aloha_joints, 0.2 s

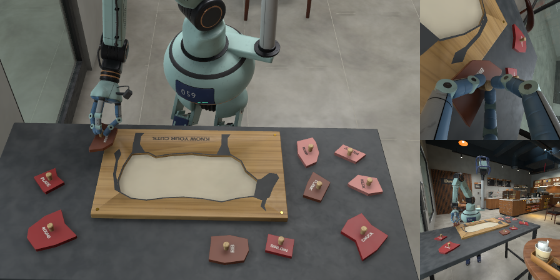R joints 38 26 141 -52 -52 69, 409 -166 78, 78 11 -61, 44 -80 41, 11, tips 0 -16 146, 9 5 144, -13 8 146. Torso joints 265. Base. Camera 1291 498 1194, -63 -23 -74, -34 94 0
[0.669, 0.457, 2.462, -0.910, -0.912, 1.201, 0.08, 0.000, -0.016, 0.146, 0.009, 0.005, 0.144, -0.013, 0.008, 0.146, 0.265, 0.000, 0.000, 0.000]

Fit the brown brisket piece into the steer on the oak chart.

[0.654, 0.445, 2.468, -1.060, -0.928, 1.202, 0.00, 0.000, -0.009, 0.143, 0.006, 0.003, 0.142, -0.007, 0.000, 0.143, 0.265, 0.000, 0.000, 0.000]
